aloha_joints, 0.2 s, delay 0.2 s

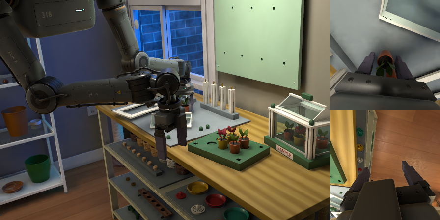R joints 16 -10 -30 79 -2 -98 34, 463 22 176, 0 0 -100, 0 -100 0, 94. L joints 4 11 87 68 15 -79 24, 65 689 45, 0 0 -100, -81 -59 0, 58. Torso joints 654. Base. Camera 1068 -785 643, -58 75 -32, 80 59 -7
[0.062, 0.196, 1.520, 1.188, 0.262, -1.384, 0.421, 0.62, 0.279, -0.175, -0.531, 1.382, -0.036, -1.710, 0.592, 1.00, 0.654, 0.000, 0.000, 0.000]

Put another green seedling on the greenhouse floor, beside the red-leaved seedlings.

[0.062, 0.190, 1.519, 1.195, 0.263, -1.377, 0.421, 0.38, 0.279, -0.175, -0.531, 1.382, -0.036, -1.710, 0.592, 1.00, 0.654, 0.000, 0.000, 0.000]
